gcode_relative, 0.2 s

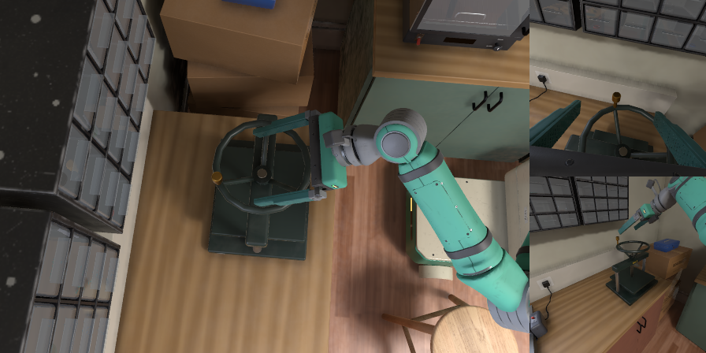R 752 174 1276, 82 9 -57, 10 -99 0, 128. Camera 731 449 2166, 1 -28 -96, -100 -8 1

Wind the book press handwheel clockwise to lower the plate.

G91 G1 X-13.6 Y-1.3 Z8.4
